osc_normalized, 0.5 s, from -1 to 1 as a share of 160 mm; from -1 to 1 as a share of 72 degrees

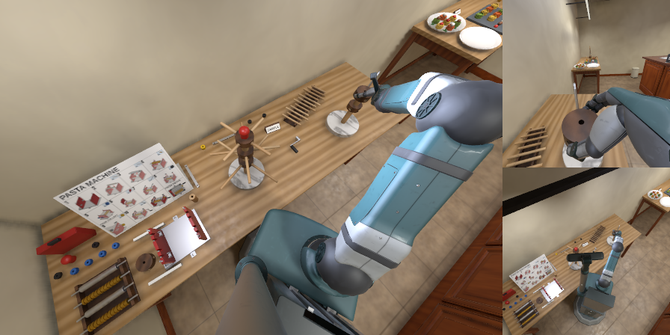R 775 31 1186, 49 51 -71, 73 -68 1, 63, tips 15 8 124, 24 87 126, 7 85 126. Base. Camera -5 200 1737, 38 19 -90, 45 -89 0

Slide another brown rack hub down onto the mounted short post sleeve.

[0.564, -0.136, 0.410, 0.005, 0.001, -0.022, -0.01, 0.000, 0.000, 0.000, 0.000, 0.000, 0.000, 0.000, 0.000, 0.000, 0.000, 0.000, 0.000]
